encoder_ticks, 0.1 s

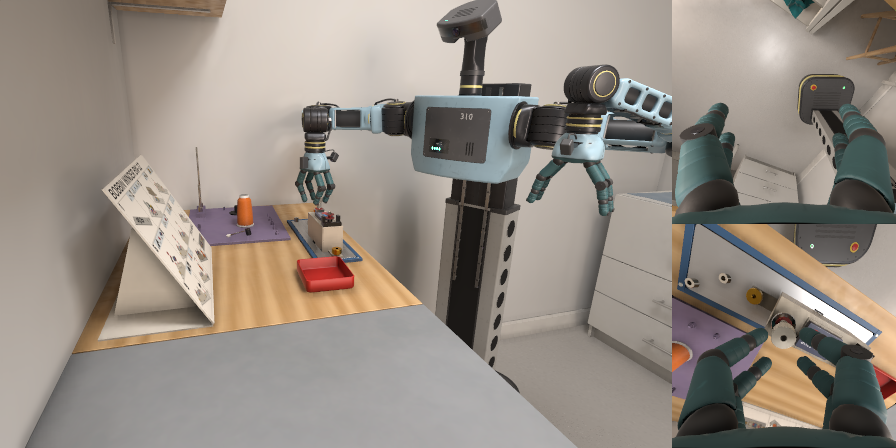R joints 82 74 -81 124 -91 92 138, 391 -275 128, 0 0 -100, -3 100 0, 32, tips 19 -24 130, 19 24 131, -19 23 131, -19 -22 130. L joints 100 103 -78 138 -75 106 -54, 285 360 219, 0 0 -100, 0 -100 0, 112, tips 19 66 131, 19 -66 131, -19 -66 131, -19 66 131. Torso joints 680. Base. Camera 1187 594 406, -68 -67 -29, -70 71 2
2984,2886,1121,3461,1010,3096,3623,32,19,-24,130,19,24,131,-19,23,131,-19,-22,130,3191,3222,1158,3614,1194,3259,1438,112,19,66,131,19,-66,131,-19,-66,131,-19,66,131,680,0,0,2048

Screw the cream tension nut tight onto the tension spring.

2979,2872,1128,3466,1009,3100,3362,20,19,-18,129,19,14,129,-19,13,129,-19,-13,128,3191,3222,1158,3614,1194,3259,1438,112,19,66,131,19,-66,131,-19,-66,131,-19,66,131,680,0,0,2048
